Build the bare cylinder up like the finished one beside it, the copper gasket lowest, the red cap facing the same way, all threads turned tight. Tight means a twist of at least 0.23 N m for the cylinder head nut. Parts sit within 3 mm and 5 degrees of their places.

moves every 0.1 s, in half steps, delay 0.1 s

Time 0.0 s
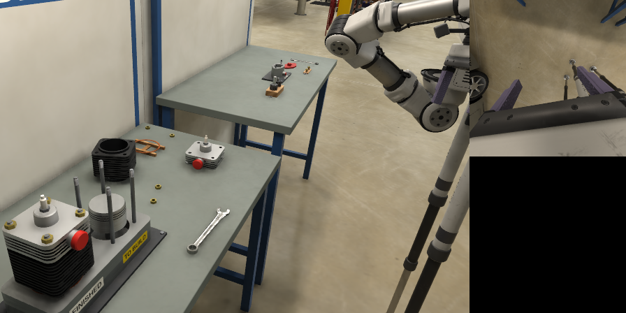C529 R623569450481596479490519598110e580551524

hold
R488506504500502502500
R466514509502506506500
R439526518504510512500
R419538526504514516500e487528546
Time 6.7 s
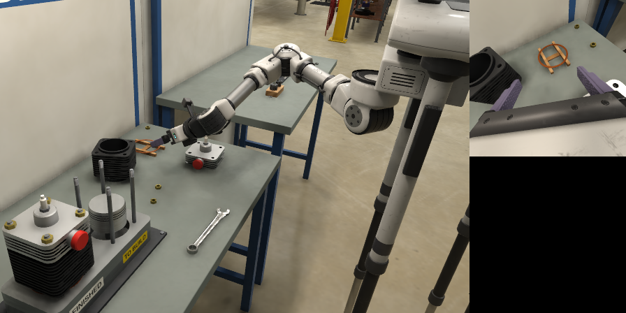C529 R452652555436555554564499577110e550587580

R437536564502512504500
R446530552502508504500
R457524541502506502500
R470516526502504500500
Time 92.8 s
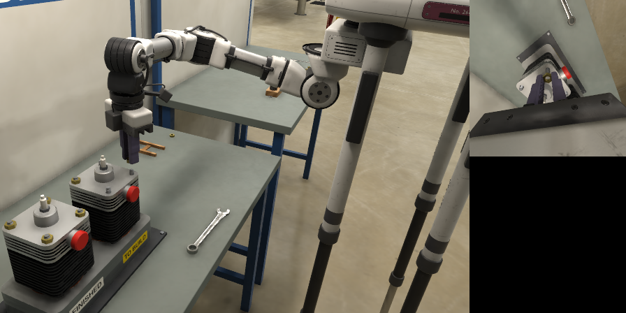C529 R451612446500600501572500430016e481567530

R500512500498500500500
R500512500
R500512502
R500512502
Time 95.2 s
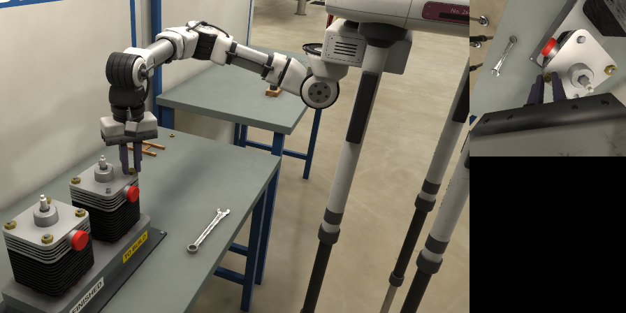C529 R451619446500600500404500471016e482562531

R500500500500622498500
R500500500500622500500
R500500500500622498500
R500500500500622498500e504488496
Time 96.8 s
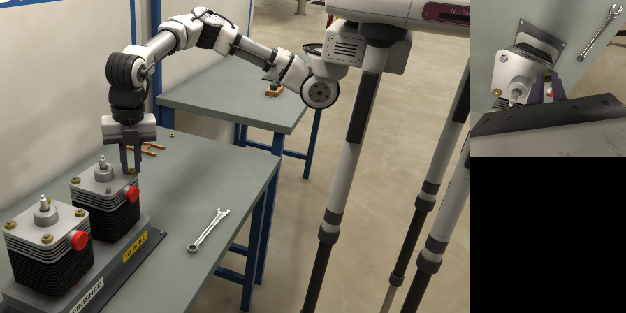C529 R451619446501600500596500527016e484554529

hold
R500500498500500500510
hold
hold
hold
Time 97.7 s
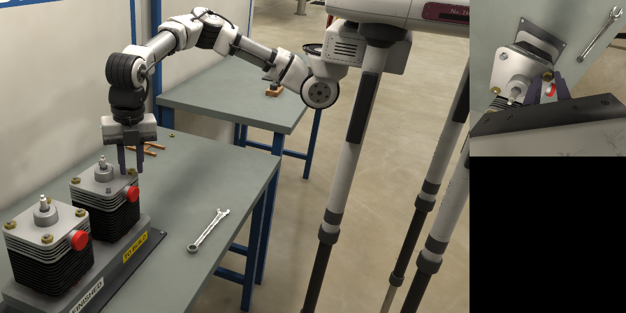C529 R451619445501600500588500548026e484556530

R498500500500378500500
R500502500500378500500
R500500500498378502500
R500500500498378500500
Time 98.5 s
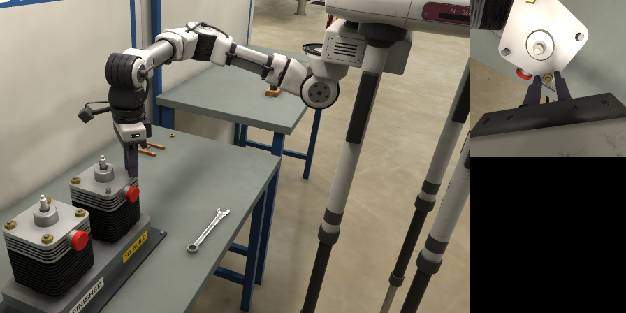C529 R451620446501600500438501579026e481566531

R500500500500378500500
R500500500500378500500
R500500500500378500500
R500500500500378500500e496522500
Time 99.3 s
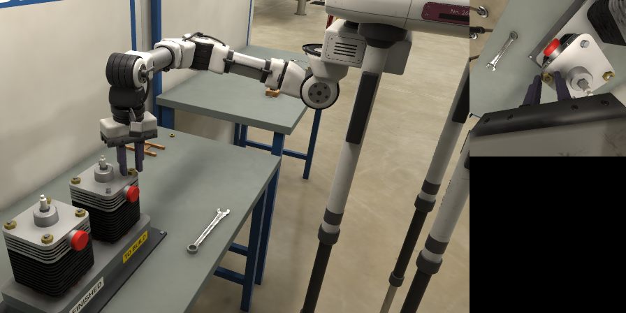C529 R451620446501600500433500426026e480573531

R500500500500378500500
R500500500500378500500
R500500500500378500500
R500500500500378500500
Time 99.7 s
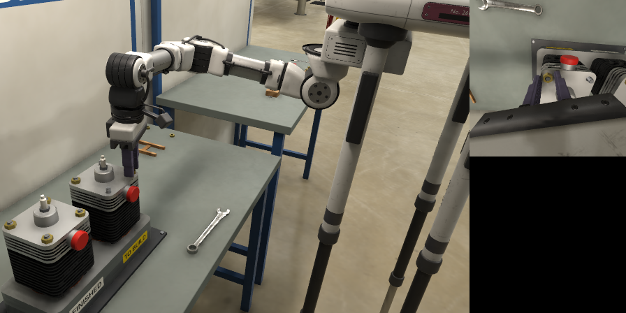C529 R451620446501600500514500401026e479575530

R500500500500386500500
R500500500500426500500
R500500500500470500500
hold
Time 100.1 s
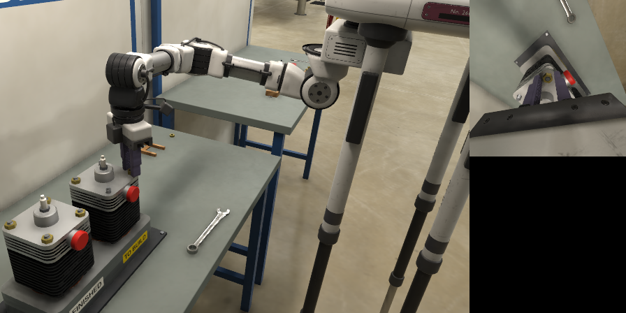C529 R451620446501600500570500429026e479576530

hold
R500500500500502500474
hold
hold
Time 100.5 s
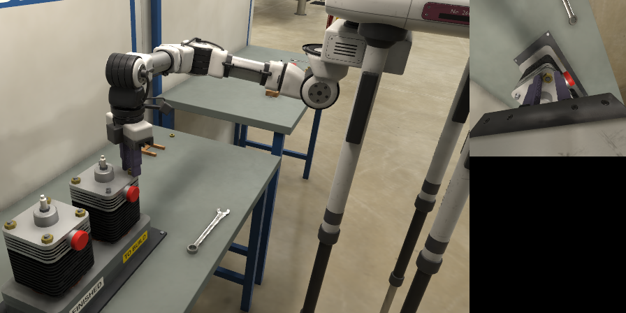C529 R451620446501600500571499430026e479576530

hold
hold
hold
R498500500500508500500
R500500500500548500500
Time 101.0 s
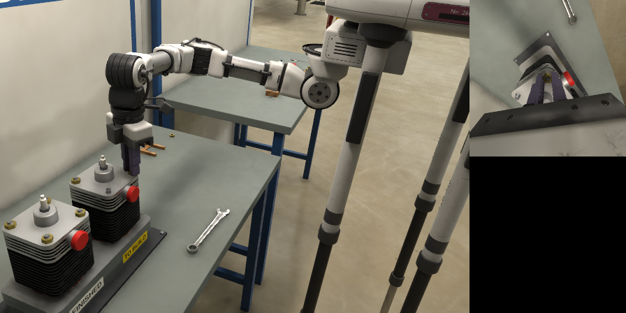C529 R451620446501600500571499430016e479576530

R500500500500592500500e500500500
R500500500500616500500
R500500500500622500500
R500500500500622500500
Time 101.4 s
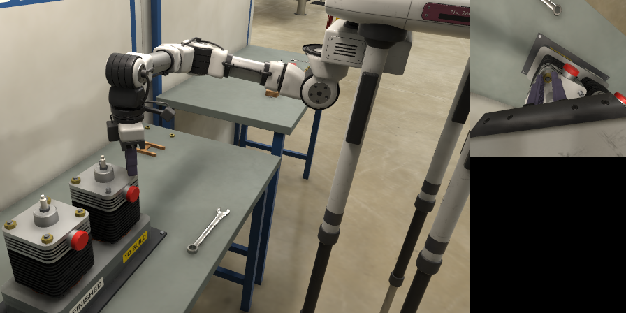C529 R451620446501600500515500401016e479575531

R500500500500622500500
R500500500500622500500
R500500500500622500500
R500500500500622498500
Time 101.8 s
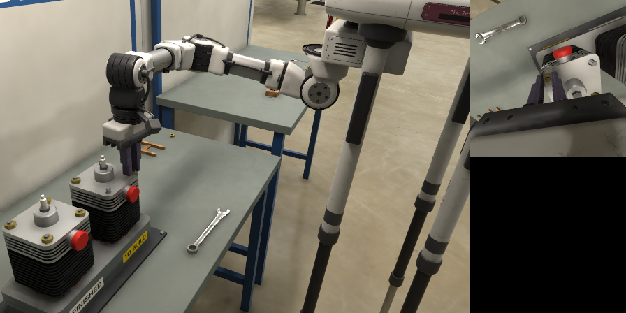C529 R451620446500600500434500425016e480572531

R500500500500622498500
R500500500500622500500
R500500500502622500500
R500500500502622498500
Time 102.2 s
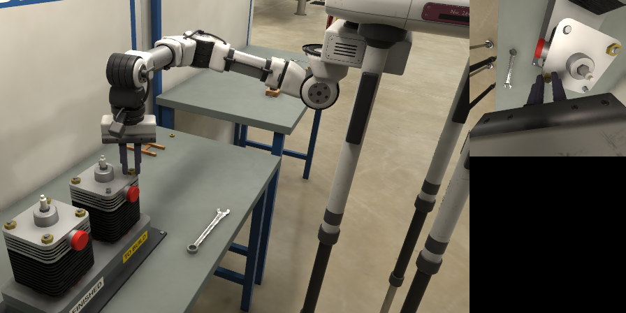C529 R451620446500600499400500503016e480569531

R500500500500622498500
R500500500500622500500e502490500
R500500500500622500500
R500500500500622498500
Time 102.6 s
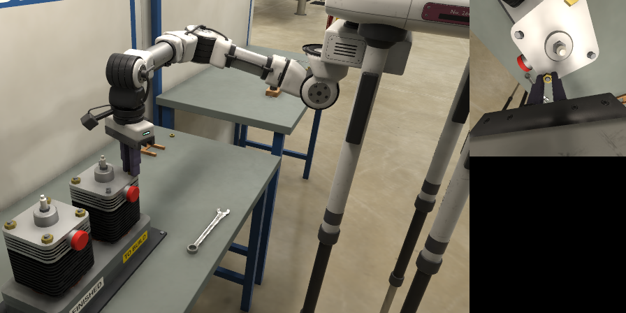C529 R451620446500600500438500578016e481566531

R500500500500622498500
R500500500500622500500
R500500500500622500500
R500500500500622498500
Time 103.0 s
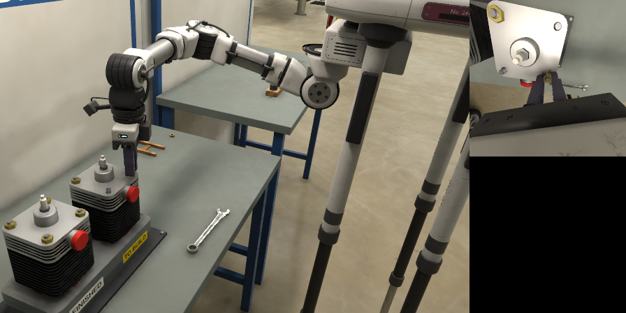C529 R451620446500600500520500598016e482561531

R500500500500622498500
R500500500500622498500
R500500500502614500500
R500500500502574500500
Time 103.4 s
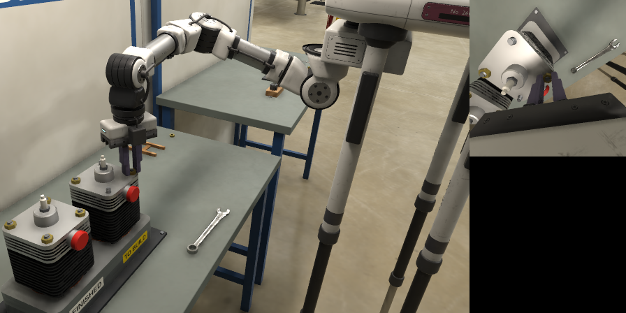C529 R451620446500600499588500548016e484556530

R500500500500530500500
hold
hold
R500500500500500500510
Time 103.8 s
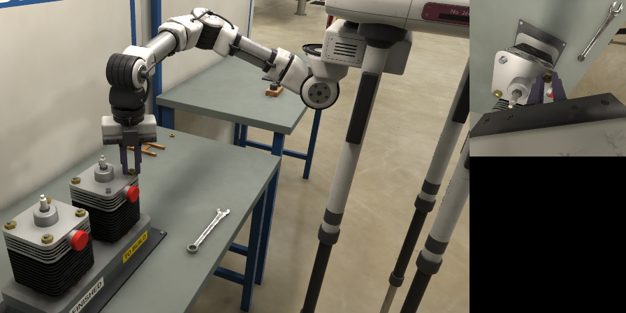C529 R451620446500600500596500527016e484555530

hold
hold
hold
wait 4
R500500500500492500500
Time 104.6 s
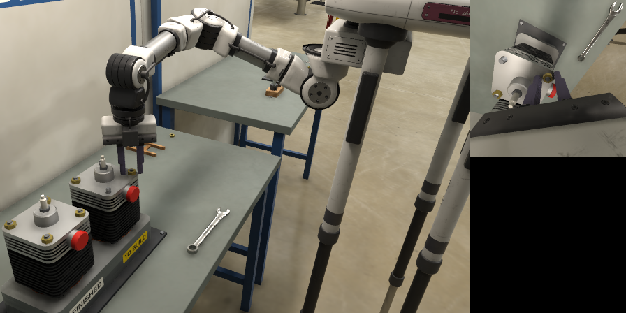C529 R451620446500600500596500527026e484555530

R500500500500452500500
R500500500500408500500
R500502500500384500500
R500500500500378500500
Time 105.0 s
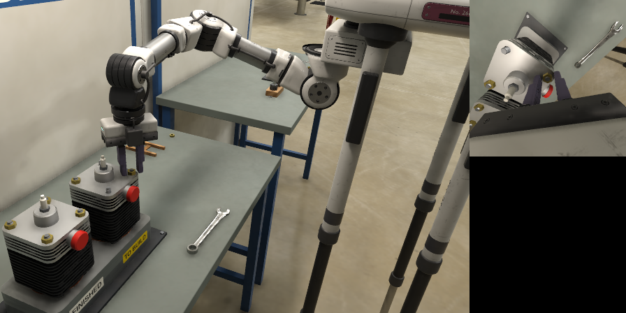C529 R451620446500600500582500557026e483557530

R500500500500378500500
R500500500500378500500
R500500500500378500500
R500500500500378500500
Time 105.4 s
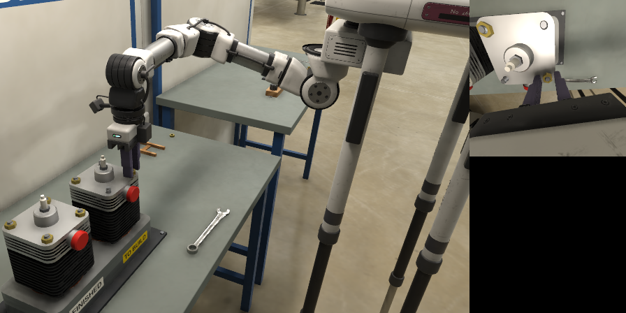C529 R451620446501600500499500600026e482563531

R500500498498378500500
R500500500498378500500
R500502500500378500500
R500500500500378502500
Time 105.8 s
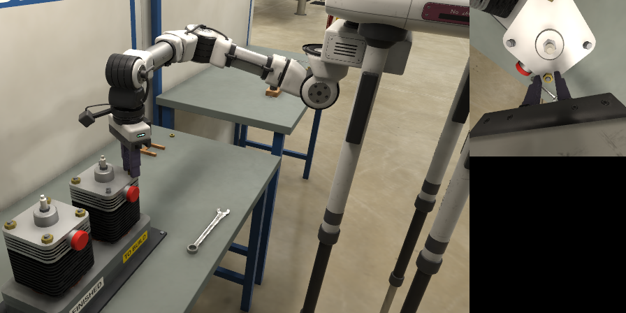C529 R451620446501600500423501564026e481567531

R500500500500378502500
R500500500498378500500
R500500500500378500500
R500500500500378500500
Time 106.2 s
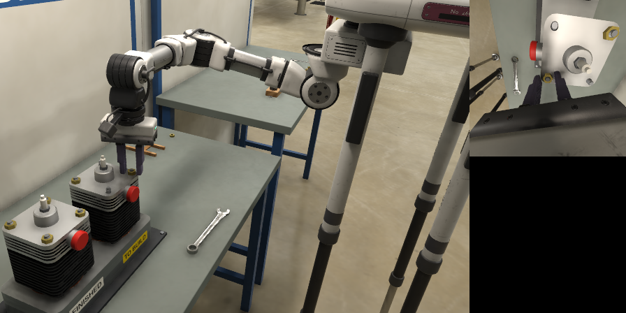C529 R451620446500600500400500493026e480569531

R500500500500378500500
R500500500500378500500e496522498
R500500500500378500500
R500500500500378500500
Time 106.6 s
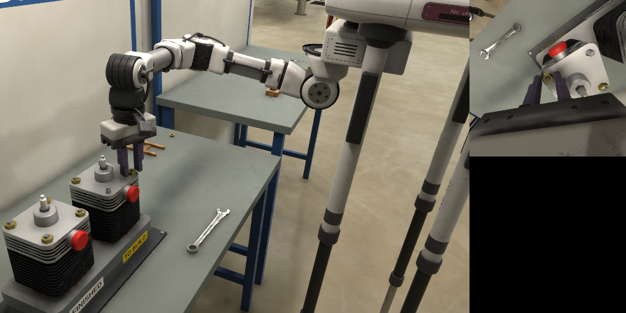C529 R451620446501600500441500419026e480573531

R500500500500378500500
R500502500500376500500
R500500500500378500500
R500500500498386500500
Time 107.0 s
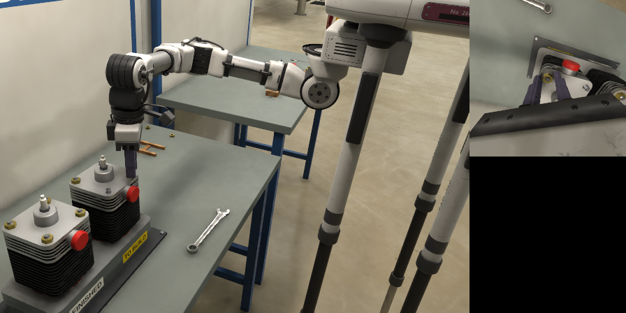C529 R451620446501600500535500407026e479576530

R500500500498426500500
R498500500500470500500
hold
hold
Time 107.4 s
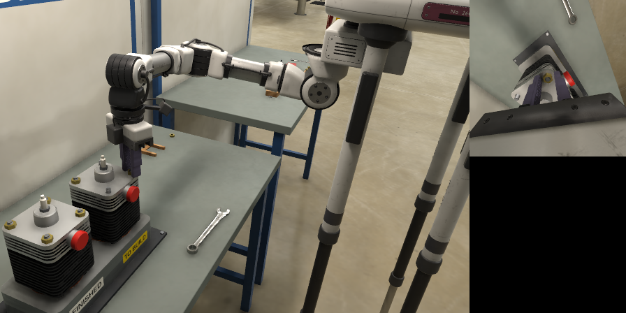C529 R451620446501600500572499430026e479576531

R500500500500502500474
hold
hold
hold
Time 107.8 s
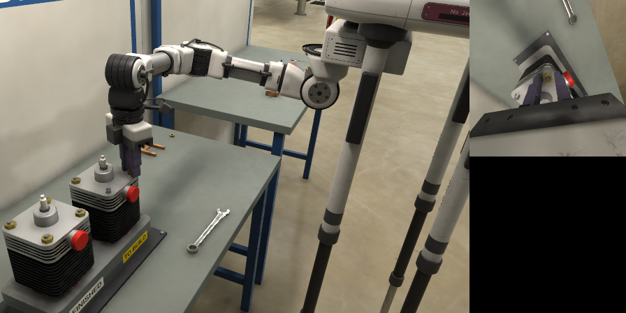C529 R451620446501600500571499430026e479576530

hold
hold
R500500500500508500500
R500500500500548500500
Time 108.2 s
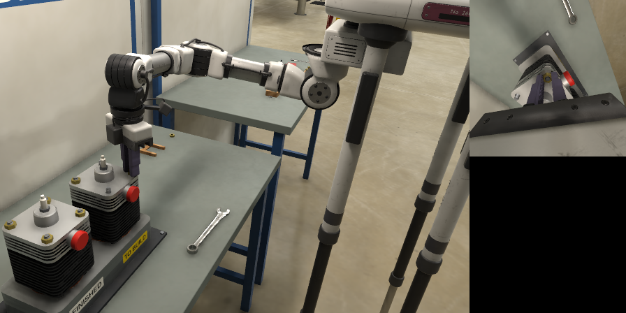C529 R451620446501600500570499429016e479576530

R500500500500592500500
R500500500500616500500
R502500500502620500500
R502500500502622500500
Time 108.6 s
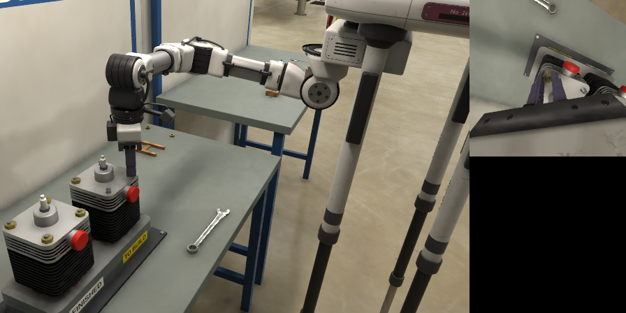C529 R451620446501600500504500400016e479574531

R502500500500622500500e500496500
R502500500500622498500
R502500498500622498500
R502500498500622500500
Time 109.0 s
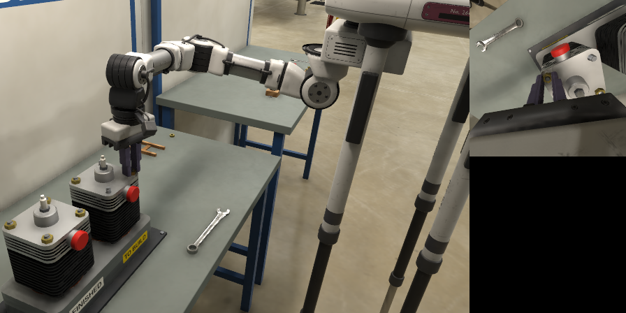C529 R451620446501600500426500433016e480573531

R500500498500622500500
R500500498500622498500
R500500498500622498500
R500500498500622500500
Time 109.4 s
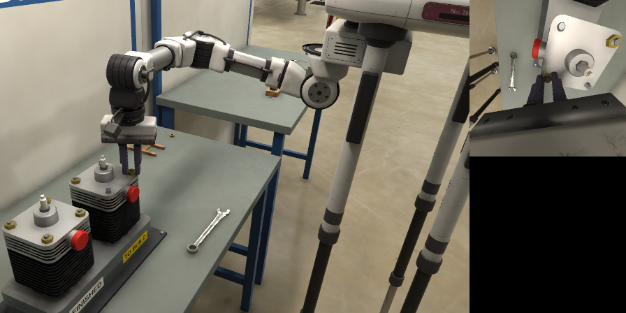C529 R451620446501600500401501514016e480570531

R500500498500622500500
R500500498500622500500
R500500498500622500500
R498500498500622498500
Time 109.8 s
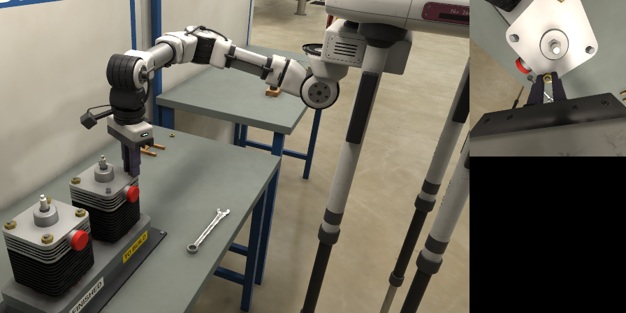C529 R451620446500600500447500585016e481566531

R498500498500622498500
R498500498500622500500
R498500498500622500500
R498500500500622500500
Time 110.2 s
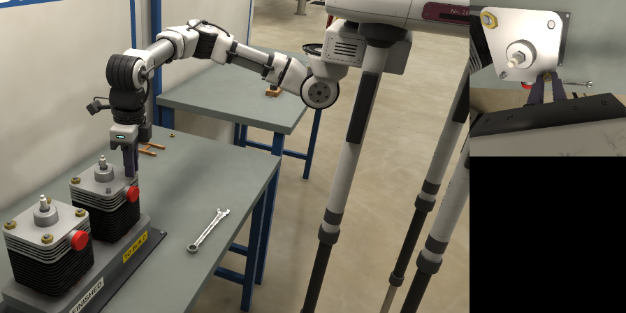C529 R451620446501600500520500598016e482563531

R498500500502622500500
R498500500502624500500
R498500500500616500500e504484494
R498500500500574500500
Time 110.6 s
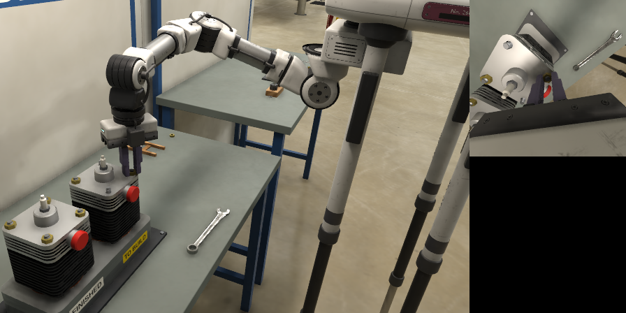C529 R451620445500600500592500539016e484557530

hold
R500500500500504500500
hold
R500500500500500500510
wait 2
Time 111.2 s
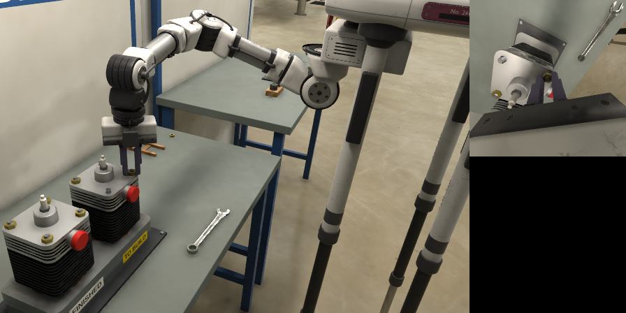C529 R451620445500600500596500527016e484556530

hold
hold
hold
R500500500500494500500
R500500500500456500500
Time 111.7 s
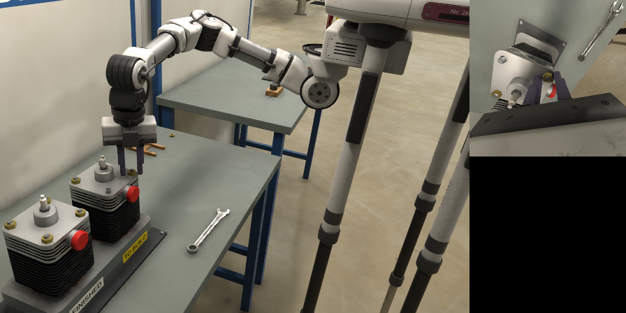C529 R451620445500600500596500528026e484557530

R500500500500416500500
R500502500500396500500
R500502500500392500500
R500500500500390500500
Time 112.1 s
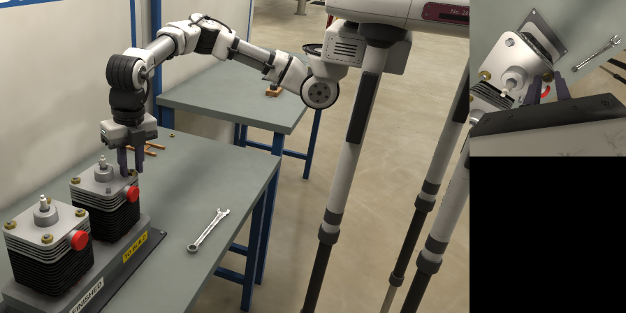C529 R451621445500600500565500576026e482560530

R500500500500390500500
R500500500500390500500
R500500500500390500500
R500500500498390500500
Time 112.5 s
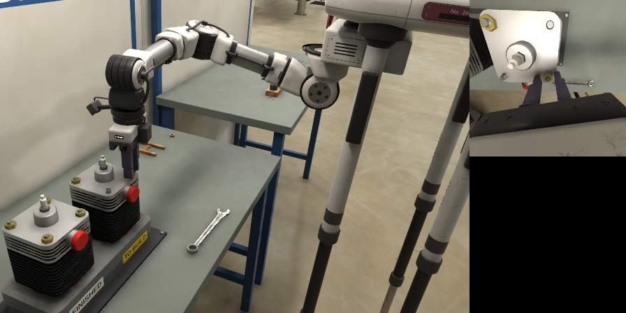C529 R451621446501600500492500600026e481564530

R500500500498390500500
R500500500500390502500
R500500500500390502500
R502500500500390500500
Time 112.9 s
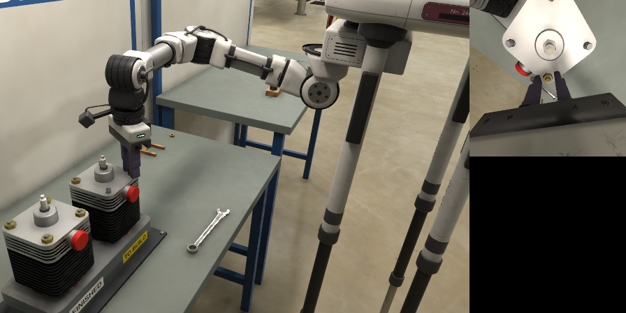C529 R451620446500600500424500565026e481568531

R500500500500390500500
R498500500500390500500
R500500500500398500500
R502500500500434500500
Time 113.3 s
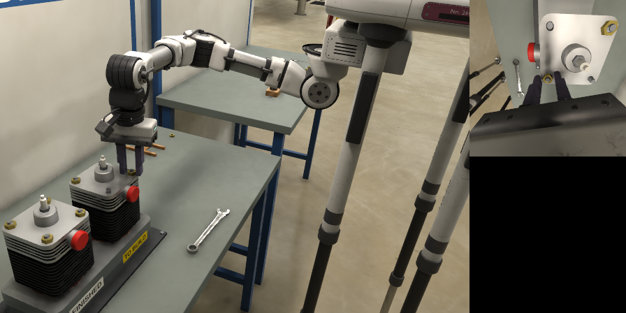C529 R451620446501600500400501492026e480570531

R500500500
hold
hold
R500500500500500500474
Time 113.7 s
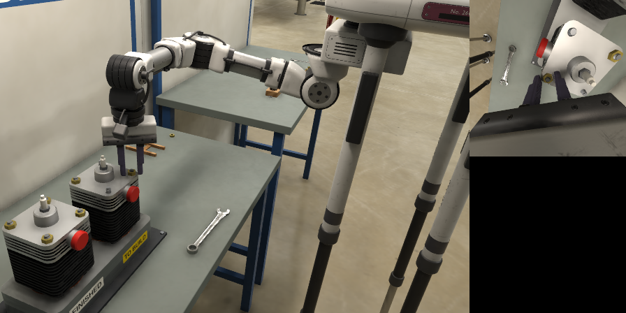C529 R451620446501600500404501473026e480571531

hold
hold
hold
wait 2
R500500500500508500500
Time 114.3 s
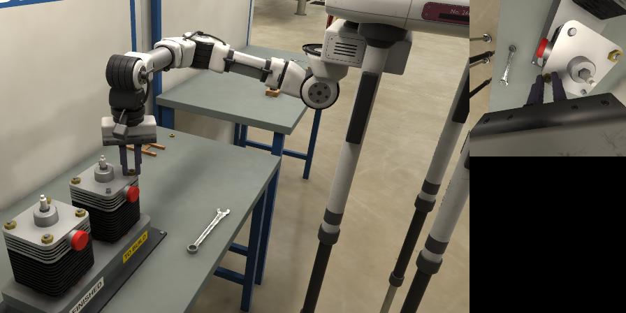C529 R451620446501600500404501473016e480571531

R500500500500548500500
R500500500500592500500
R500500500500616500500e502492500
R500500500500622500500
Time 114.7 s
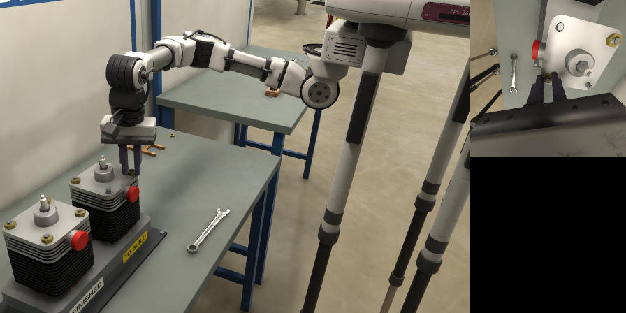C529 R451620446501600500400501505016e480569531

R500500500500622500500
R500500500500622500500
R500500500500622500500
R500500500500622498500
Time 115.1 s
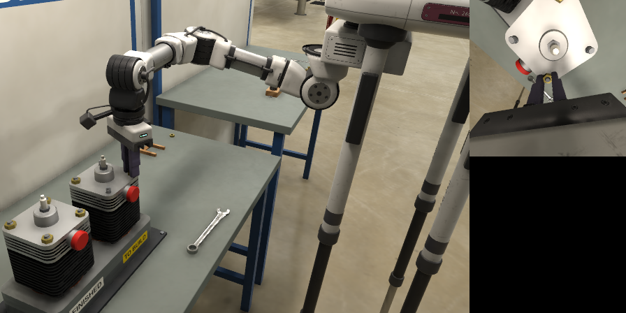C529 R451621446500600500448500586016e481566531

R500500500500622498500
R500500498500622500500
R500500498500622500500
R500500498500618500500
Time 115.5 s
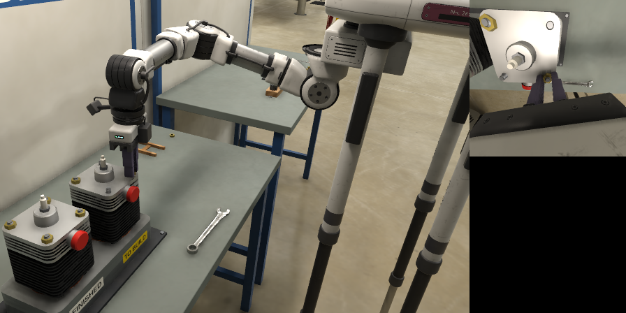C529 R451621446500600500532500595016e482561531

R500500500500598500500
R500500500500574498500
R500500498500554498500
R500500498500544500500
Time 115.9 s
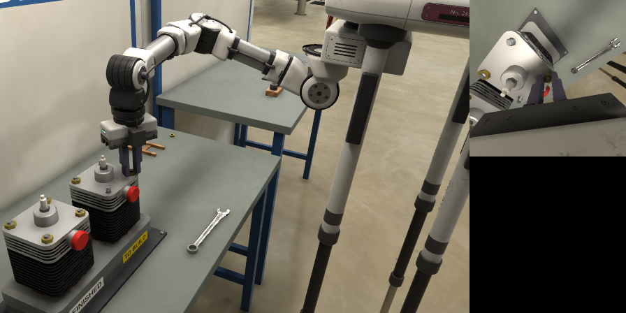C529 R451621446501600500582500557016e483558530

R500500498500536500500
R500500500500528500500
R500500500500520500500
R500500500500514500500
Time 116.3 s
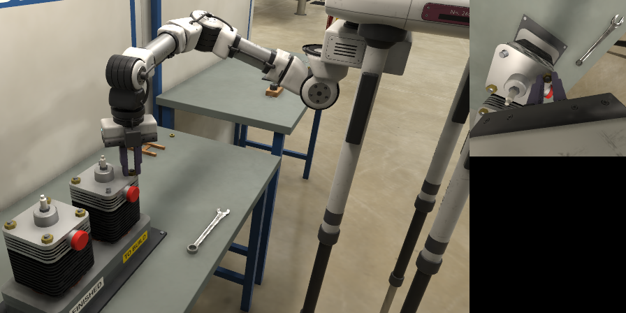C529 R451621446500600500593500538016e484557530

R500500500500512500500
R500500500500498500500
hold
R500500500500498500500
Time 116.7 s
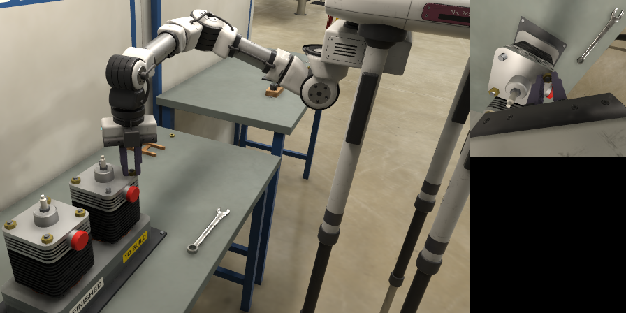C529 R451621446500600500593500536016e484556530

hold
hold
R500500500500500500516
hold
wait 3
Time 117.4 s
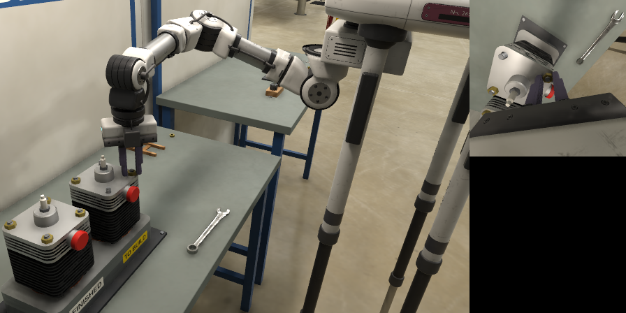C529 R451621446500600500593500536032e484556530

hold
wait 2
R500478500
R500456500e502496502
R500430500e502496502
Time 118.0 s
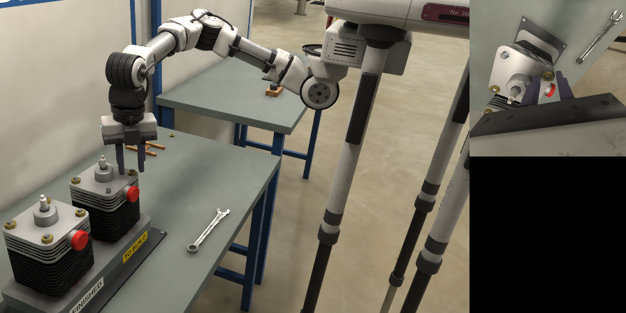C529 R451618446500600500593500536032e484556530

R500422500e504488496
R500424500
R502438500
R500456500
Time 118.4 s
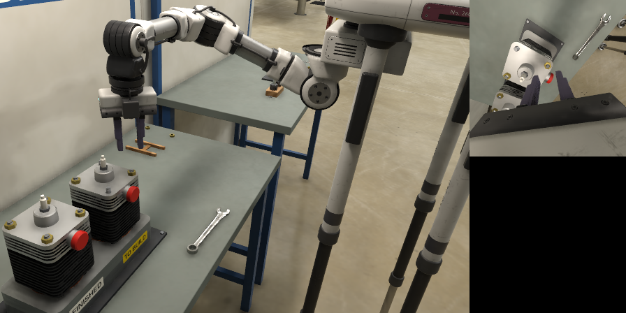C529 R451603446501600500593500536032e485553529

R498472500
R500488500
hold
hold
